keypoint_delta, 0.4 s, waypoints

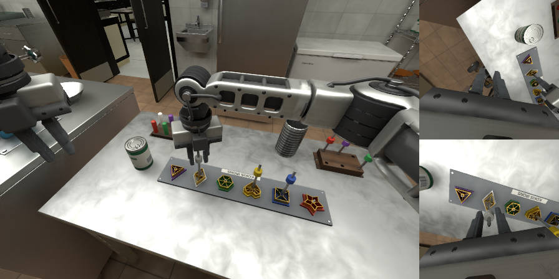R -30 351 300, 0 100 0, 97 0 24, 27. L -271 219 207, 0 100 0, 83 0 55, 20. Base. Head 3 43. Camera 452, 0 68 73, 100 0 0

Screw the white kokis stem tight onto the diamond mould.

R501499500527500483470500517 L499501500501500500501499500 B500500500 E499498
